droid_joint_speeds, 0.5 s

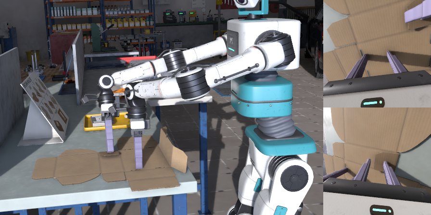R joints 75 -5 -79 16 97 -74 9, 613 -6 831, -5 37 -93, 11 -92 -38, 45. L joints 75 24 -92 80 77 -79 61, 505 107 815, 1 0 -100, 5 -100 0, 70. Torso joints 385. Base. Camera 472 1609 1355, -4 -97 -22, -100 5 -4

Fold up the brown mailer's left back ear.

[0.00, -0.04, 0.01, -0.09, 0.00, 0.01, -0.05, 0.65, 0.17, 0.15, 0.16, -0.01, 0.16, -0.19, -0.16, 0.38, 0.000, 0.000, 0.000, 0.000]
